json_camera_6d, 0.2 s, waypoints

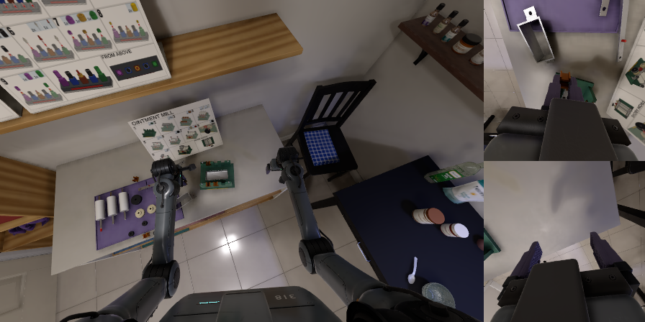R 189 52 863, 0 36 93, 100 -6 2, 94. L -295 104 805, 0 36 93, -18 -92 36, 18. Base. Camera 940, 0 -36 -93
{"right": {"position": [0.189, 0.052, 0.863], "rotation": [-0.061, -0.930, 0.361, 0.998, -0.057, 0.021], "gripper": 0.094}, "left": {"position": [-0.295, 0.104, 0.805], "rotation": [-0.983, 0.168, -0.070, -0.182, -0.916, 0.358], "gripper": 0.018}, "base": [0.000, 0.000, 0.000]}

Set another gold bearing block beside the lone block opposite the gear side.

{"right": {"position": [0.189, 0.051, 0.863], "rotation": [-0.061, -0.930, 0.362, 0.998, -0.057, 0.022], "gripper": 0.094}, "left": {"position": [-0.251, 0.065, 0.818], "rotation": [-0.989, 0.138, -0.052, -0.147, -0.923, 0.356], "gripper": 0.000}, "base": [0.000, 0.000, 0.000]}
